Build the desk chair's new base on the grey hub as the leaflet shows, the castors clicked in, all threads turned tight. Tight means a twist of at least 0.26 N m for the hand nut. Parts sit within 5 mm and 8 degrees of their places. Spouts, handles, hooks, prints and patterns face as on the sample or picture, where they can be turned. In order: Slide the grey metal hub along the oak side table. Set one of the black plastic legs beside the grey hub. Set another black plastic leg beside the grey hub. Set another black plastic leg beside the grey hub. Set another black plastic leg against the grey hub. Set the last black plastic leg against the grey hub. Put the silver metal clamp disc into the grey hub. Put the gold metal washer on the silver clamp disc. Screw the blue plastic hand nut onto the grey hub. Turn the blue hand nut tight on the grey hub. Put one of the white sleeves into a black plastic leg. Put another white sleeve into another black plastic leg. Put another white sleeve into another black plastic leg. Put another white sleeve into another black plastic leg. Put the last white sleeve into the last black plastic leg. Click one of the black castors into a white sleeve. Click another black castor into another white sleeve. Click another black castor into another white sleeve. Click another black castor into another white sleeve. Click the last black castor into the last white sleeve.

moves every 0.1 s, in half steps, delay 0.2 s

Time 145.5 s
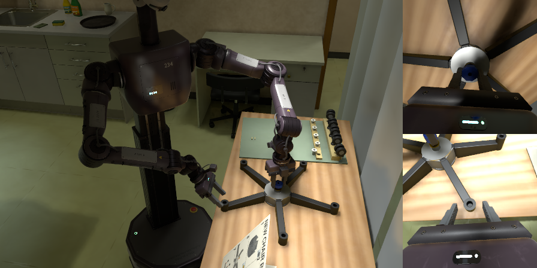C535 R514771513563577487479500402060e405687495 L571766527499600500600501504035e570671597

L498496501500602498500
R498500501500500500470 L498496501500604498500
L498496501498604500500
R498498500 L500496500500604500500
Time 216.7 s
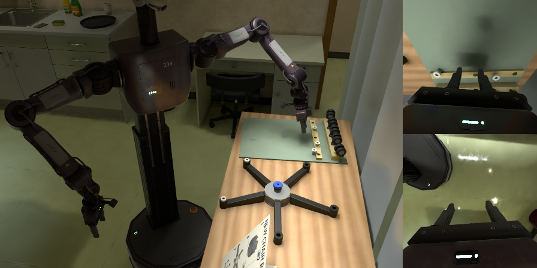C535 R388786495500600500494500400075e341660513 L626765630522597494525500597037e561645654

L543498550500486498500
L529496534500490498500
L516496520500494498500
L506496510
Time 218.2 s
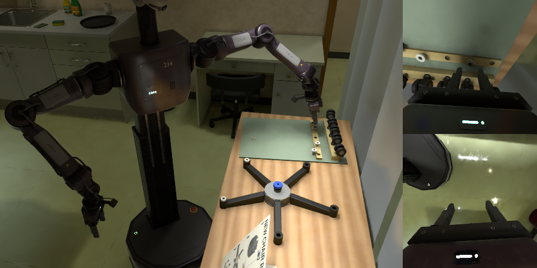C535 R388786495500600500494500400075e341660513 L640765644522597497511500599037e564649650

L498506501
L500518500
L502530499
L504536501
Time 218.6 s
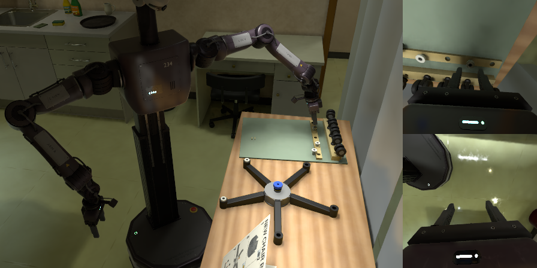C535 R388786495500600500494500400075e341660513 L640767644522597497511500599037e565650648

L504530501
L502518500500500500500
L500508502
hold
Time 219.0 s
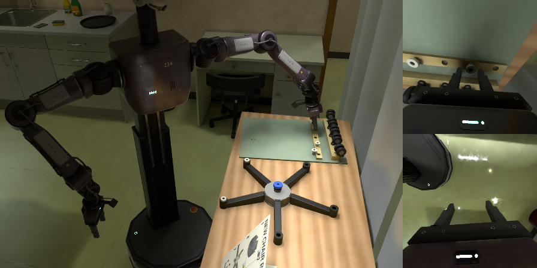C535 R388786495500600500494500400075e341660513 L641774644522598498511500599037e567655644

hold
L496498499500500500462
hold
hold
hold
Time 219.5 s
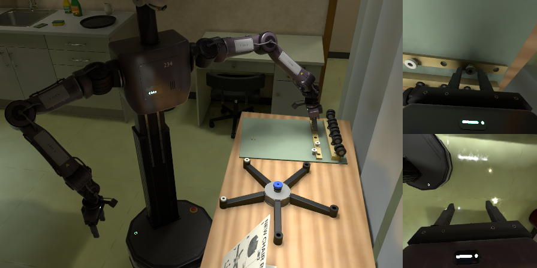C535 R388786495500600500494500400075e341660513 L641774644522598498511500599037e567655643

hold
hold
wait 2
L498482501
L498462501
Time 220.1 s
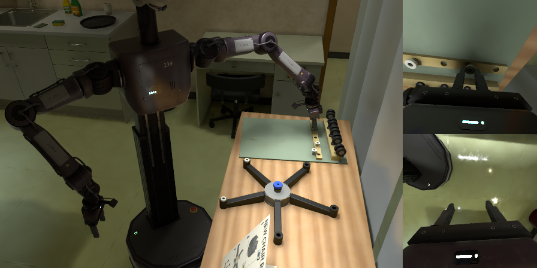C535 R388786495500600500494500400075e341660513 L641774644522597498511500599023e567655643

L498438501
L498420501
L498410501
L498412501
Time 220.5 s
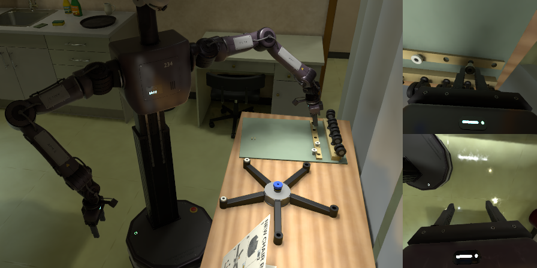C535 R388786495500600500494500400075e341660513 L641764644522597498511500599023e564648650

L498432501
L498456500
L500478500
hold
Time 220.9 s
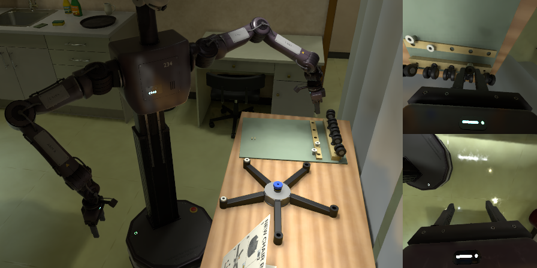C535 R388786495500600500494500400075e341660513 L641748644522597497511500599023e560643655

hold
hold
L496498501 B501500499
B508503490
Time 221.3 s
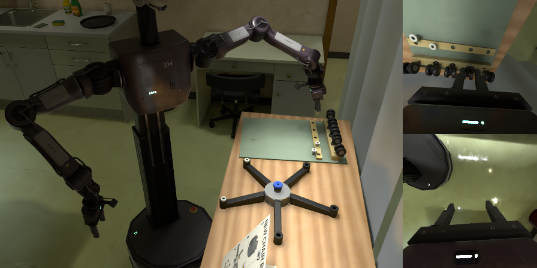C535 R388786495500600500494500400075e341660513 L641747644522598498511500599023e560643655

B519508477
B527511468
B526510470
B516506482
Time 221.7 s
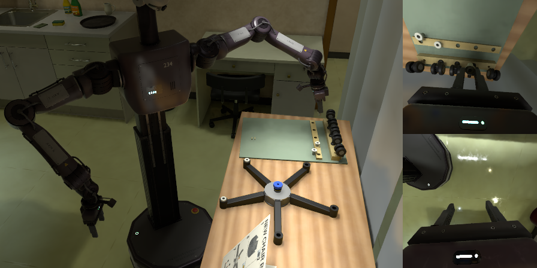C535 R387785495500600500489500401075e342660514 L646746632522597496515501599023e568642643

hold
hold
hold
hold
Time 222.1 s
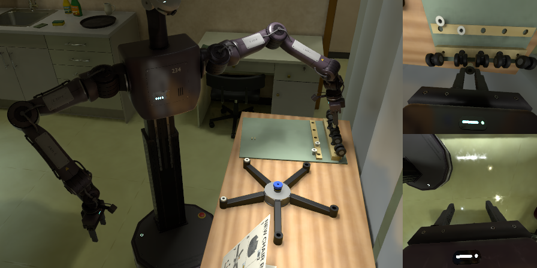C535 R388786491499600501485500401075e342660515 L654747616521598496520499598023e572642637

hold
hold
hold
hold
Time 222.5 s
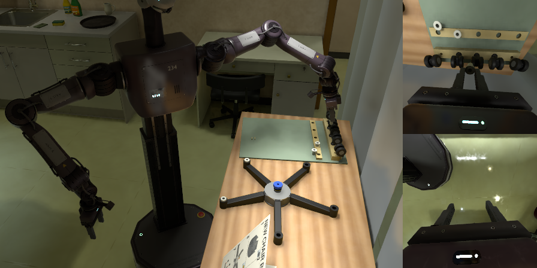C535 R387786493500600500485500401075e342660515 L652747618522598495520500598023e573643636

hold
L492496490500502500500
R500500500 L491498469500504500500
L488500441500506500500
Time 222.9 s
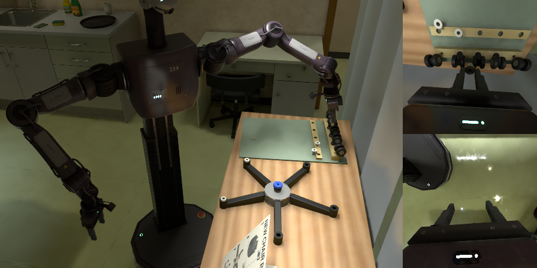C535 R387785493500600500485500401075e342660515 L652746618522598496520500598023e573642636

L481500419500510500500
L478498408500512500500
L474496405500512500500
L475496401500512500500
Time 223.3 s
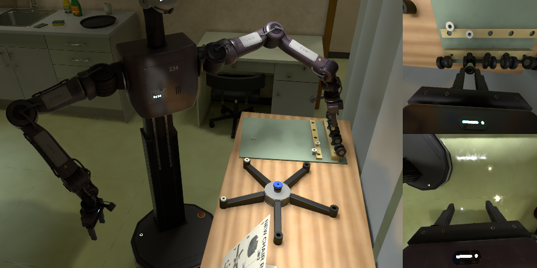C535 R388786492500600500485500401075e342660514 L649747603521598494526500597023e574644634

L476498399498512500500
L476498399498512500500
L476498399500512500500
L475502401500512500500
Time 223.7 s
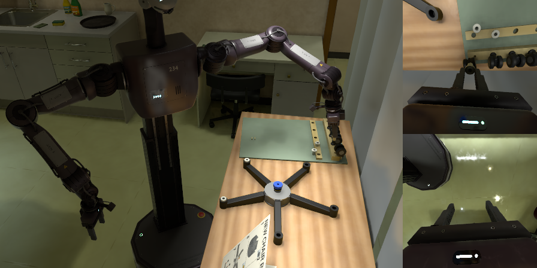C535 R387786492500600500485500401075e342660515 L644747581521598492535500594023e577648628

L475504401500512500500
L475508401500512500500
L477512402498512500500
L477518403499512498500
